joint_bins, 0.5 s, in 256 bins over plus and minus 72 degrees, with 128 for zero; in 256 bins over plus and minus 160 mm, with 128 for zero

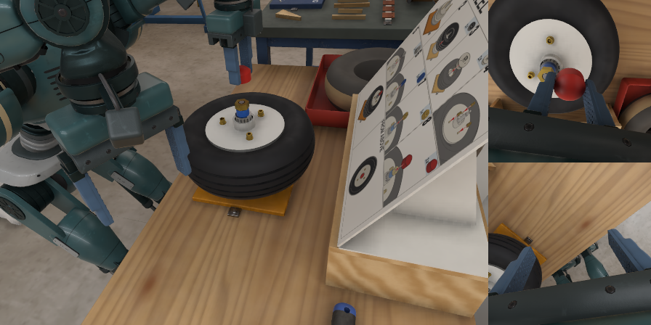R joints 132 52 -115 91 -66 99 -115, 460 -311 255, 1 0 -100, -50 -87 -1, 97. L joints 109 14 -85 79 -73 102 -123, 469 23 235, -1 0 -100, 18 98 0, 37. Torso joints 259. Base. Camera 685 -541 529, -29 70 -65, 95 30 -10

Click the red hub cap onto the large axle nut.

128 128 128 128 128 128 128 225 126 119 131 118 125 130 90 0 128 128 128 128
